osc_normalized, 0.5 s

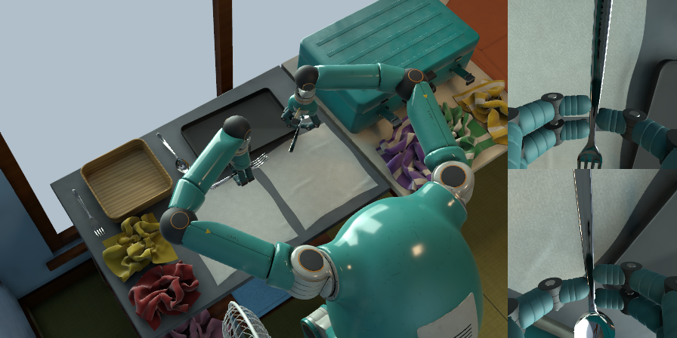R 563 -88 854, 0 1 -100, 79 62 1, 2, tips 0 -11 129, 12 8 130, -12 8 130. L 492 185 895, 1 -1 -100, 100 4 1, 3, tips 0 11 129, 12 -9 130, -12 -9 130. Base. Camera -315 675 2466, 43 -29 -85, -53 -85 2

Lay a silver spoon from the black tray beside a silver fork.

[-0.250, 0.074, 0.000, 0.003, 0.003, -0.450, 1.00, 0.000, 0.000, 0.000, 0.000, 0.000, 0.000, 0.000, 0.000, 0.000, 0.000, 0.000, 0.000, 0.000, 0.000, 0.000, 1.00, 0.000, 0.000, 0.000, 0.000, 0.000, 0.000, 0.000, 0.000, 0.000, 0.000, 0.000, 0.000]
